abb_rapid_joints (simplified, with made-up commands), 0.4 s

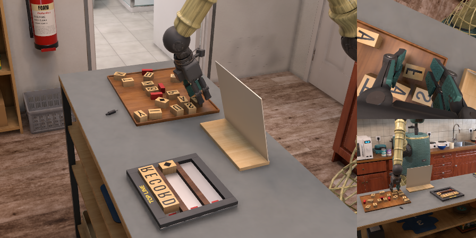R joints 144 15 -28 115 -9 -50 -22, 488 -529 49, -42 2 -91, 6 100 0, 52. Torso joints 585. Base. Camera 1303 589 752, -47 -72 -51, -85 53 4
MoveAbsJ [144.3,15.1,-27.9,114.6,-9.0,-49.5,-21.5], v10, fine, tool0;
g_MoveTo 51.9;
Set_torso [585.2];
Set_base [0.0,0.0,0.0];

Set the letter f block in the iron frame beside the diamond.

MoveAbsJ [144.1,15.2,-27.8,114.6,-9.0,-49.4,-21.5], v10, fine, tool0;
g_MoveTo 30.8;
